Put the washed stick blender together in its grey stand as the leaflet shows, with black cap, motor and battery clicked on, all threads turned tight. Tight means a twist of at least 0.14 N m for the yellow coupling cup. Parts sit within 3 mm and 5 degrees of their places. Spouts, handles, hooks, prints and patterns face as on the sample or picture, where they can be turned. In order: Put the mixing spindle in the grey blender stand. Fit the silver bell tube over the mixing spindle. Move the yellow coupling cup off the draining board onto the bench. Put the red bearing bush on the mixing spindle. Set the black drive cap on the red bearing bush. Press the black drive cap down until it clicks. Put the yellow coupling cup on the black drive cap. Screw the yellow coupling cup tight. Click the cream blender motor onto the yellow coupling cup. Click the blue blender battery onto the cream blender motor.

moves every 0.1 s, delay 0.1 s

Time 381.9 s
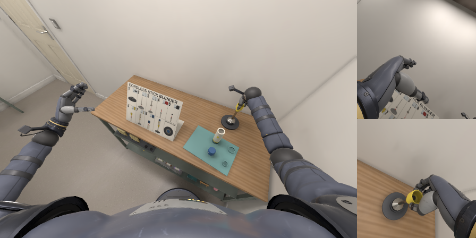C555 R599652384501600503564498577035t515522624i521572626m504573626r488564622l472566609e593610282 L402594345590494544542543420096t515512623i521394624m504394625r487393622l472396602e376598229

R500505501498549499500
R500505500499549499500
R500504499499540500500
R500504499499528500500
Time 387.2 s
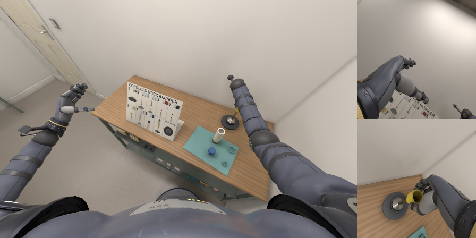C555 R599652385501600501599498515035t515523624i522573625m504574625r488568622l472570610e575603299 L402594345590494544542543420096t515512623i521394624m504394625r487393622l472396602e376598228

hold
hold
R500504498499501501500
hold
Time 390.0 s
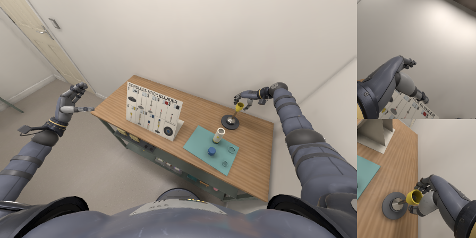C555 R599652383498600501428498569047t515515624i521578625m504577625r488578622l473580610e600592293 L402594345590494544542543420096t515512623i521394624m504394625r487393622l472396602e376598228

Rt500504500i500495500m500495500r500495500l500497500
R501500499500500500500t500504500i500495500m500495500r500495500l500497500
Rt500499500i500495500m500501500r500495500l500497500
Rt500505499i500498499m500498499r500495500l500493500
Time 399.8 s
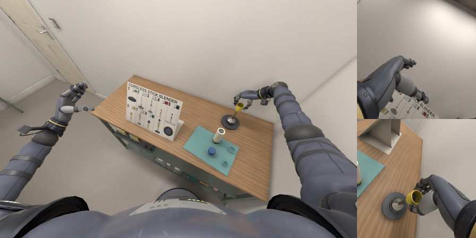C555 R599652383499600502423498564042t515518625i521575626m504575626r488575622l472578609e599590296 L402594345590494544542543420096t515512623i521394624m504394625r487393622l472396602e376598228

Rt500501500i500499500r500494500l500495500
Rt501515497i499493499m501495499l500494500
R500502500500502500500t502528492i499487497m501492497
R500508500500509500500t503536488i499482495m501489496
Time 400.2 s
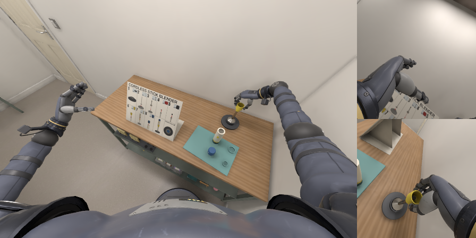C555 R599652383499600502423498564038t516520625i521573626m504573626r488568622l472571609e599590296 L402594345590494544542543420096t515512623i521394624m504394625r487393622l472396602e376598228

R500513499500518500500t502529490i499483495
R500514498499530500500t502532489i499481495m500486496r500498500l500498500
R500514499499539500500t502534488i499480494e504531466
R500514500499542500500i499480495e489536471
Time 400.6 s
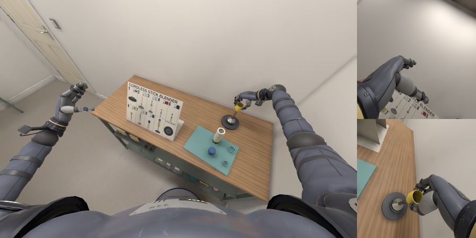C554 R599653385499600503443497582035t515522624i521572625m504573625r488567622l472569609e603596289 L402594346590494544542543420096t515512623i521394624m504394625r487393622l472396602e377598230

R501514500498544500500t503534488m501487497e484532479
R501514500498545500500e482525488
R501514500498546500500e476520496
R502514500498548500500
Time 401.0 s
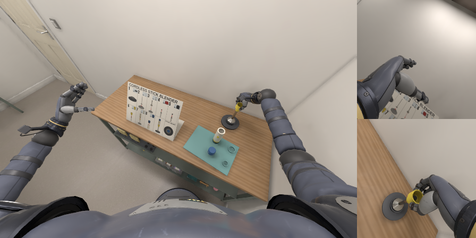C555 R599653385500600503504497600035t515523624i521572625m503574625r488566622l472567609e599608280 L402594346590494544542543420096t515512623i521394624m504394625r487393622l472396602e377598229

R502515500498549500500
R502515499498544500500
R502514498498533500500r500495498
R503514497498521500500
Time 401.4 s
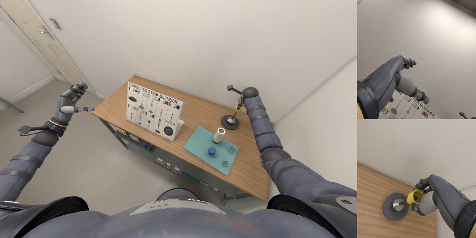C555 R599653386501600503566497575035t511523623i522572625m504575626r488567622l472567609e585612285 L402594346590494544542543420096t515512623i521394624m504394625r487393622l472396602e377598229

R503514497498510500500
R503514496
hold
hold
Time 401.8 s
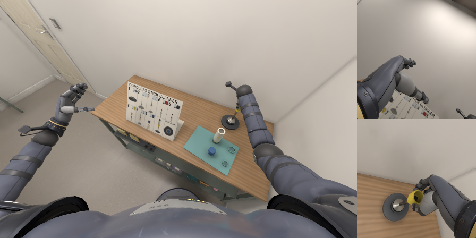C555 R599653386502600503578496562035t508523623i522570625m504575626r487566622l472567609e581612288 L402594345590494544542543420096t515512623i521394624m504394625r487393622l472396602e377598229

R503514497498508501500
R503514497498514501500
R502515496498515501500
R502515496498515501500
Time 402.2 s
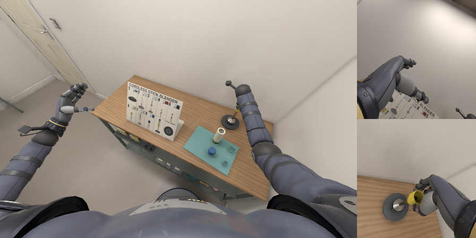C555 R599653386503600503583496555035t505523623i522570625m504575626r487567622l472567609e579611290 L402594345590494544542543420096t515512623i521394624m504394625r487393622l472396602e377598229

R502515496497516501500
R502515496497516501500
R502514496498511501500
hold
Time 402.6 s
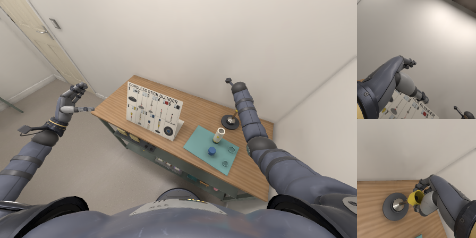C555 R599653386503600502593496538033t501523622i523568625m504575626r487567622l472567609e575609295 L402594345590494544542543420096t515512623i521394624m504394625r487393622l472396602e376598229

Rt517533490i498485496r501495499
hold
hold
R501509497
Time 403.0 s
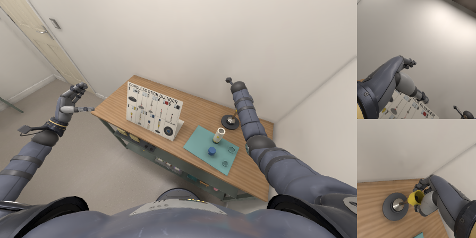C555 R599653386503600502594496535033t500523622i523568625m504575626r487568622l472567609e574608295 L402594345590494544542543420096t515512623i521394624m504394625r487393622l472396602e376598229

R501505497t513526494i498489497m500489497r500496499
R501500497t503509499i499496499m500496499r500499500
R502497497t498500500i500500499m500501500r500501500l500501500
R501497498t498499499i500501500m500502500r500503500l500503500
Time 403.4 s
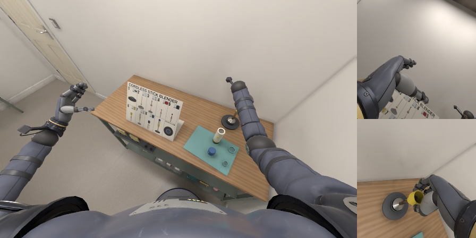C555 R599653384502600501594497534035t503522623i523569625m504575626r487567622l472567609e574609294 L402594345590494544542543420096t515512623i521394624m504394625r487393622l472396602e376598228

R500497499t499498499i500503500m500503500r500504500l500504500
Rt499497499i500504500m500504499r500505500l500505500
Rt506488501i499513500m500510499r501514500l500516500
Rt510490502i498511500m500506499
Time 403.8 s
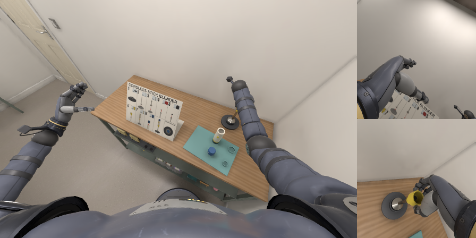C555 R599652384502600501594498533041t501519622i524572625m504579626r487572622l472571609e574608294 L402594345590494544542543420096t515512623i521394624m504394625r487393622l472396602e376598228

Rt511494502m500502500
R500500500t508499501i499502500r500502499
R500496500
R500491500t502499501i499502501m500501500r500502500l500502500
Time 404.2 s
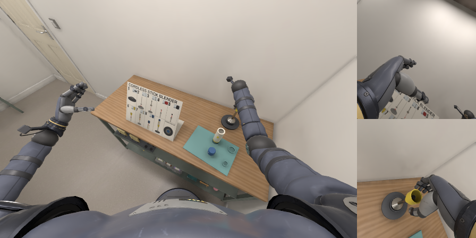C555 R599652384502600500594498533059t512510624i522583625m504584625r488584622l472586609e574608294 L402594345590494544542543420096t515512623i521394624m504394625r487393622l472396602e376598228

R500484500t501494501i499506501m500506500r500506500l500505499
R500480500
R498481496l501503499
R494487489501500501500m500501500
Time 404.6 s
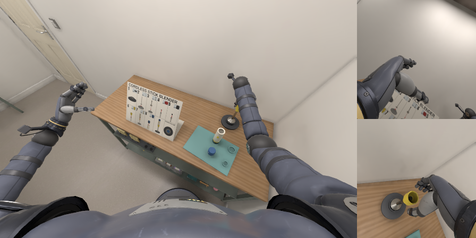C555 R599646384502600501594498533068t514505625i521588626m504588625r488589622l472590609e575608295 L402594345590494544542543420096t515512623i521394624m504394625r487393622l472396602e376598228

R488494479504500502500l500501500
R483498468508501503500
R479502460511502504500e502531454
R477505456513502505500
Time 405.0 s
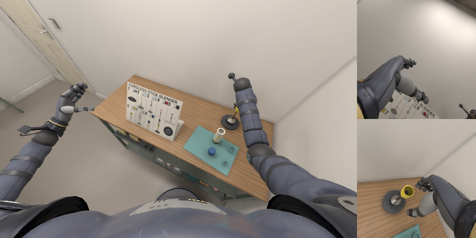C555 R594642375500600507595498533070t514504625i521589626m504589625r488589621l472592608e575615285 L402594345590494544542543420096t515512623i521394624m504394625r487393622l472396602e376598228

R476508455514502506500
R475511455515502506500
R474512456515502505500e492519437
R474513456514502505500e500512437
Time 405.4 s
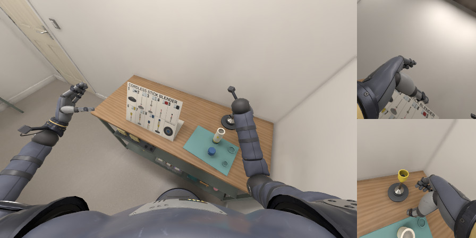C555 R583645357492595529596499529070t514504625i521589626m504589625r488589621l472592608e573628260 L402594345590494544542543420096t515512623i521394624m504394625r487393622l472396602e376598228

R475515459514501505500e505505439
R476517462513501505500e500500443
R480517471509501504500
R484516482505500502500
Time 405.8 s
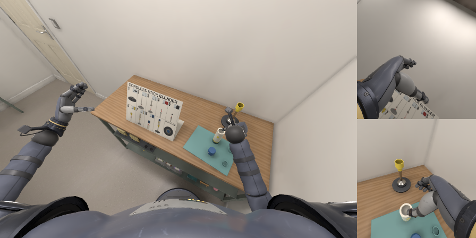C555 R572651339487586549596500527070t514504625i521589626m504589625r488589621l472592608e573631233 L402594345590494544542543420096t515512623i521394624m504394625r487393622l472396602e376598228

R490514493e498499489
R495511501500500500500e505499500
R499506503e505500504
R501503501e502500502
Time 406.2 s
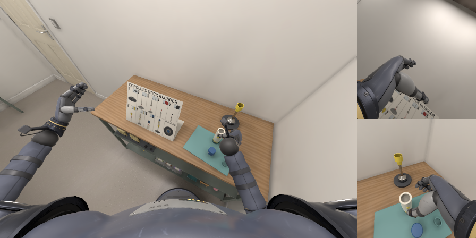C555 R567657335486584553596500527070t514504625i521589626m504589625r488589621l472592608e572630226 L402594345590494544542543420096t515512623i521394624m504394625r487393622l472396602e376598228

hold
hold
hold
hold
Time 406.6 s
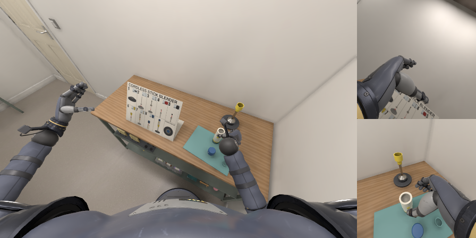C555 R567657335485584553596500527070t514504625i521589626m504589625r488589621l472592608e572630227 L402594345590494544542543420096t515512623i521394624m504394625r487393622l472396602e376598228

hold
hold
R499503503
R498508506
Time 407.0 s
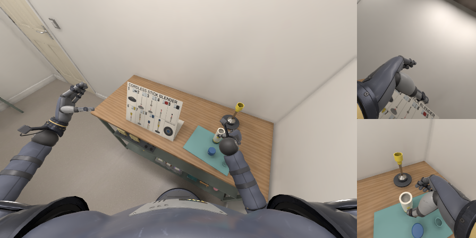C555 R567657335485584552596500527070t514504625i521589626m504589625r488589621l472592608e572630226 L402594345590494544542543420096t515512623i521394624m504394625r487393622l472396602e376598228

R497515510
R496520513e501501512
R496521513500501500500e504500514
R498518512t501501500i500498500m500496500r500496500l500496501e506500514
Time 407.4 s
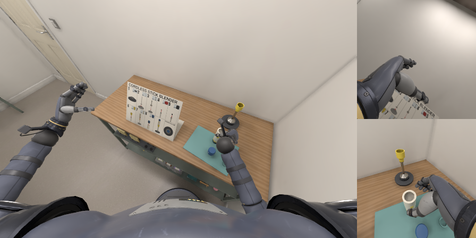C555 R565663339485584552596500527070t514504625i521589626m504589625r488589621l472592608e572631230 L402594345590494544542543420096t515512623i521394624m504394625r487393622l472396602e376598228

R499513508t501502500m500495500r500495500l500495501e504500510
R499508505i500497500m500495500r500495500l500495500
Rt500502500i500497500m500495500r500495500l500496500
Rt500502500m500495500r500495500l500496500
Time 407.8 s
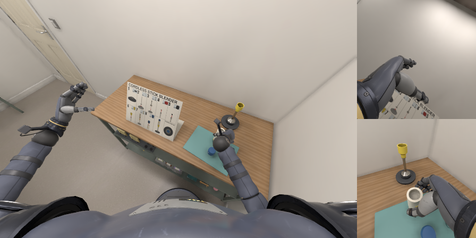C555 R564670343486584553597500526066t515505625i521587626m504585625r488585621l472586609e573631235 L402594345590494544542543420096t515512623i521394624m504394625r487393622l472396602e376598228

Ri500497500m500495500r500495500l500495500
Rt500503500i500497500m500495500r500495500l500495500
Ri500496500m500495500r500495500l500496500
Rt500503500i500496500m500495500r500495500l500495500
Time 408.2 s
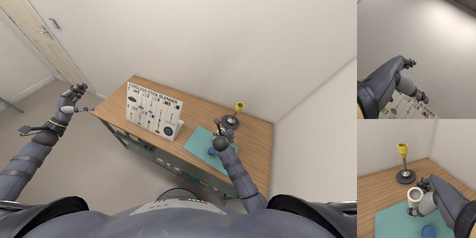C555 R564670344486584553597500526058t515507625i521583626m504579626r488578621l472580609e573631235 L402594345590494544542543420096t515512623i521394624m504394625r487393622l472396602e376598228

Rt500503500i500496500m500495500r500495500l500495500
Rt500504500i500495500m500495500r500495500l500495500
Rt500504500i500494500m500500499r500495500l500495500
Rt500505500i500494500r500495500l500495500
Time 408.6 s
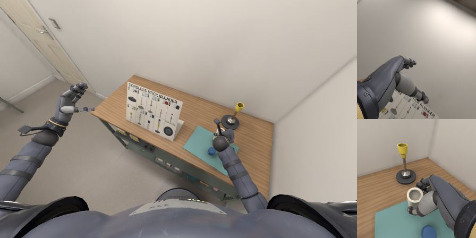C555 R564670344486584553597500526049t515511625i521578626m504573626r488572621l472574609e573631235 L402594345590494544542543420096t515512623i521394624m504394625r487393622l472396602e376598228

Rt500505500i500493500m500502500r500495500l500495500
Rt500506499i500493499r500495500l500495500
Rt500503499i500497499r499500500l500501500
Rt502522496i500488497m500495499r500502500l500502500
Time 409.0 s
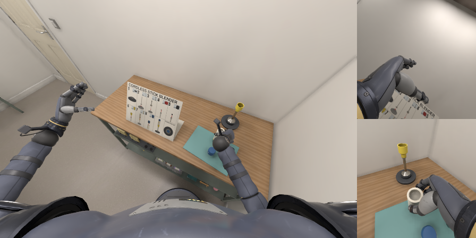C555 R564670343486584553597500526043t515516625i521572626m504575625r488566622l472567609e573631235 L402594345590494544542543420096t515512623i521394624m504394625r487393622l472396602e376598228

Rt504541486i500478493m500489496
R500500500t506552476i499470489m500485495
Rt506550477i499469488
Rt506550477i499466488m501483495r500498500l500498500
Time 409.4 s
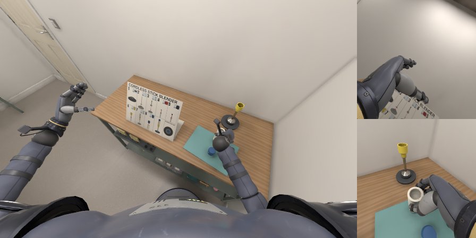C555 R564670343486584553597500526038t515520624i521573626m504574625r488567622l472569609e573631235 L402594345590494544542543420096t515512623i521394624m504394625r487393622l472396602e376598228

Ri498466487
R501495500m501481494
R501490500t508550476
R502483501t511550476i487471488r501492497
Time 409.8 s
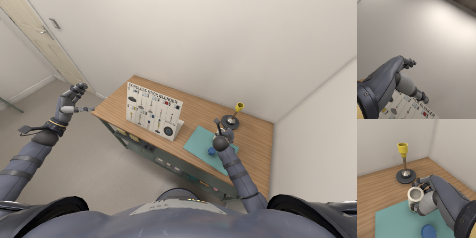C555 R564669343485584552597501526035t512521624i533567625m504575626r488567622l472568609e573631235 L402594345590494544542543420096t515512623i521394624m504394625r487393622l472396602e376598228

R502477502
R504471505
R508464509501499500500t509551475r501495499e510498514
R513458515500498500500e515496521
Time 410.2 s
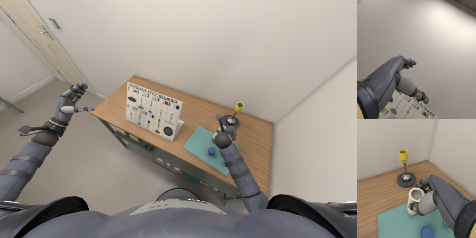C555 R565660344486584552597500526037t517520624i521571626m503572625r487564621l472567609e573631236 L402594345590494544542543420096t515512623i521394624m504394625r487393622l472396602e376598228

R517456519499497500500
R520457522499497500500
R521459523499497499500t503551475m502485494r501499500
R521460525500497499500e516489534
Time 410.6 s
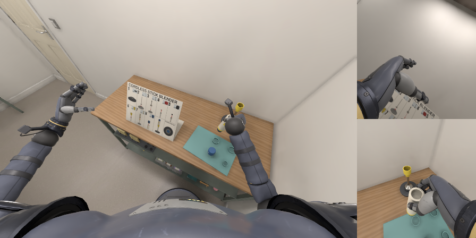C555 R572642352484584551596501529036t520520624i520571626m502572625r488563621l472567609e579629247 L402594345590494544542543420096t515512623i521394624m504394625r487393622l472396602e376598228

R522461526500497500500t502551475
R525463527499497500500
R526465528499497500500
R527468530500497500500t502550476m503484494
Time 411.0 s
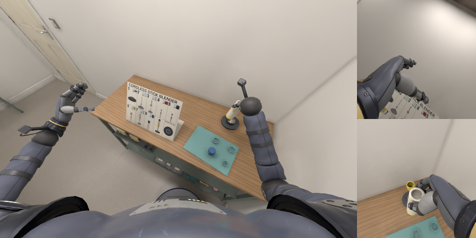C555 R582625364482585549594500534037t519520624i520571626m502572625r488564621l472567609e585623262 L402594345590494544542543420096t515512623i521394624m504394625r487393622l472396602e376598228

R528472531500497499500
R526480530e513480526
R523488526500498500500
R517498519t502551476r500496499
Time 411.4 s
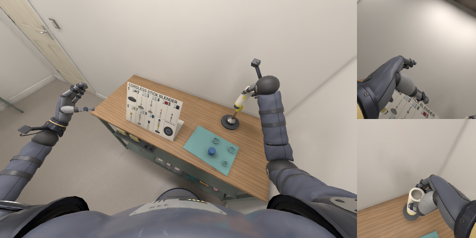C555 R594614378481586548593500538037t517520624i520571626m503572625r488564621l472567609e591615276 L402594345590494544542543420096t515512623i521394624m504394625r487393622l472396602e376598228

R511506512
R505510505
R501509500
R499506498
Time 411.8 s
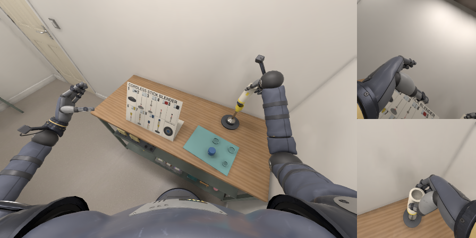C555 R599616384480586547592500539037t516520624i520571626m503573625r487565621l472567609e592612279 L402594345590494544542543420096t515512623i521394624m504394625r487393622l472396602e376598228

hold
hold
hold
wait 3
R499498499t503550476r501496499
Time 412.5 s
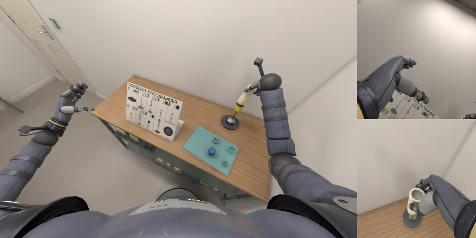C555 R599618384480586548592500539037t516520624i520571626m503573625r487565621l472567609e592613278 L402594345590494544542543420096t515512623i521394624m504394625r487393622l472396602e376598228

hold
hold
hold
R500499500499500499500m502482493r501494498
